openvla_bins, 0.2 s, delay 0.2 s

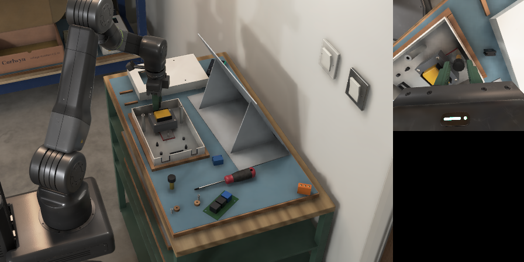R -137 -97 2050, 0 75 66, 13 -65 75, 34. Base. Camera 1370, 1 -75 -66

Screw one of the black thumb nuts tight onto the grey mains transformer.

129 128 128 130 62 72 0 128 128 128
